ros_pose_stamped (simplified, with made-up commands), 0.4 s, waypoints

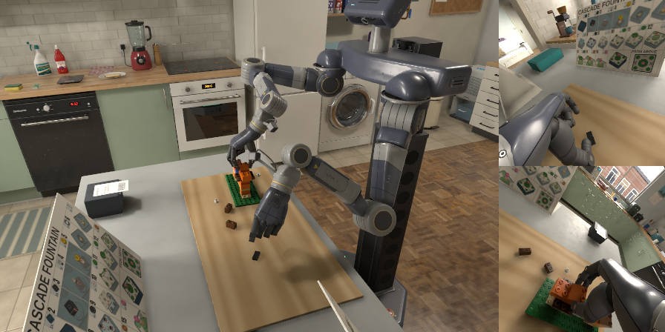R 487 -46 133, 1 1 -100, 99 -14 1, 26, tips 15 24 124, 25 64 125, 6 65 125, -10 43 56, -22 42 51. L 547 269 96, 27 -20 -94, -58 -82 1, 33, tips 16 -14 108, 16 -79 109, 7 -44 74, -10 -40 66, -22 -39 60. Base. Camera 767 972 699, -25 -84 -47, -95 30 -3
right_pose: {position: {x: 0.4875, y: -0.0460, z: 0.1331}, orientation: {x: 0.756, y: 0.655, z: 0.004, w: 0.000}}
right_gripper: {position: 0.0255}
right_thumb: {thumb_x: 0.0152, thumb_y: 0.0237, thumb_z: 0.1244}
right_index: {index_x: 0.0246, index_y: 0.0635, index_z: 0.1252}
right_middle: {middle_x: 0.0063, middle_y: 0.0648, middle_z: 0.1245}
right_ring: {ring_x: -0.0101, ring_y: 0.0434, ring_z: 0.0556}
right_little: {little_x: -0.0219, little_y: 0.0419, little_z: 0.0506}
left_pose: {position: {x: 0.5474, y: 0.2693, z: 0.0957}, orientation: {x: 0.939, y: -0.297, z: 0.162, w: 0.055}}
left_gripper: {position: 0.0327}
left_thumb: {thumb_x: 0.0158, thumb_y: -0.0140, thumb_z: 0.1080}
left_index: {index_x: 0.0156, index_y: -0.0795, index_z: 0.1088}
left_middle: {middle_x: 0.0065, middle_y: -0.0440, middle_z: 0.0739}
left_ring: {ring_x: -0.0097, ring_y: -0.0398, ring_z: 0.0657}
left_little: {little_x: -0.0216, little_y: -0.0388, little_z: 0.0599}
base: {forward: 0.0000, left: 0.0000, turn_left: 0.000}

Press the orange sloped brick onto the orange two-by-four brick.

right_pose: {position: {x: 0.4876, y: -0.0471, z: 0.1353}, orientation: {x: 0.757, y: 0.654, z: 0.002, w: 0.000}}
right_gripper: {position: 0.0309}
right_thumb: {thumb_x: 0.0152, thumb_y: 0.0203, thumb_z: 0.1247}
right_index: {index_x: 0.0243, index_y: 0.0671, index_z: 0.1255}
right_middle: {middle_x: 0.0066, middle_y: 0.0682, middle_z: 0.1249}
right_ring: {ring_x: -0.0102, ring_y: 0.0437, ring_z: 0.0554}
right_little: {little_x: -0.0212, little_y: 0.0411, little_z: 0.0512}
left_pose: {position: {x: 0.5513, y: 0.2692, z: 0.0546}, orientation: {x: 0.939, y: -0.298, z: 0.165, w: 0.054}}
left_gripper: {position: 0.0309}
left_thumb: {thumb_x: 0.0158, thumb_y: -0.0150, thumb_z: 0.1070}
left_index: {index_x: 0.0156, index_y: -0.0785, index_z: 0.1078}
left_middle: {middle_x: 0.0066, middle_y: -0.0440, middle_z: 0.0740}
left_ring: {ring_x: -0.0098, ring_y: -0.0398, ring_z: 0.0656}
left_little: {little_x: -0.0214, little_y: -0.0387, little_z: 0.0600}
base: {forward: 0.0000, left: 0.0001, turn_left: 0.000}
